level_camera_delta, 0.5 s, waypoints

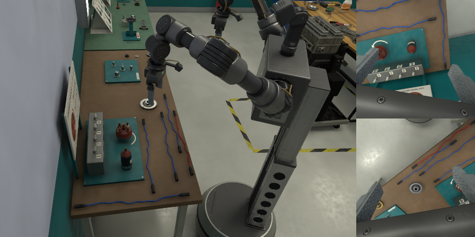R 253 662 1376, 0 100 0, -25 0 -97, 110. L -31 731 987, 0 100 0, -25 0 -97, 110. Base. Camera 1251, 5 66 75, 100 -8 0

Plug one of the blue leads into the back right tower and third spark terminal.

R500500500 L500500500 B652497478
